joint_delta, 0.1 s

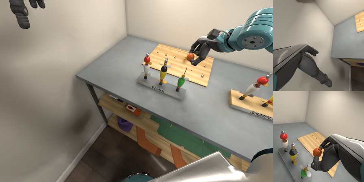R joints 83 92 -68 129 64 -61 79, 469 -372 1034, 20 31 -93, 89 -46 4, 13, tips 18 26 107, 18 65 108, 7 44 64. L joints 118 19 -63 94 70 -115 58, 500 92 1245, 3 14 -99, -100 6 -2, 96, tips 15 12 123, 21 -106 124, 4 -106 125. Torso joints 277. Base. Head -19 50. Camera 152 -25 1327, 60 -21 -77, -33 -95 0

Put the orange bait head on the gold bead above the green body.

R504522512557503471541487t500503498i501494498m500501499 B500500500 E501500
